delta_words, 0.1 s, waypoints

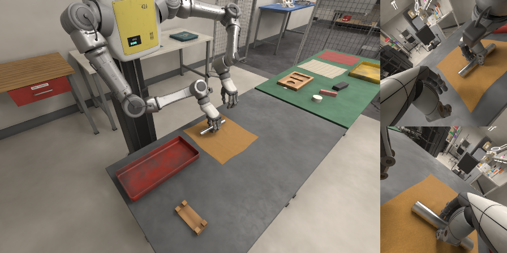R 116 670 771, 0 100 0, 63 0 -78, 23, tips 15 30 134, 25 69 136, 6 69 136, -11 70 132. L 210 620 923, 1 100 -1, -49 1 87, 34, tips 15 -27 133, 25 -76 135, 6 -79 135, -11 -80 131. Base. Camera 686, -1 65 76, 100 2 0

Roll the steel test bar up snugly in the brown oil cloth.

R right 0 tipaway 0 open 1t500501500i500501499m500501500r500501500 L right 1 open 5t499505501i500498501m500500500r500499500 B499500500
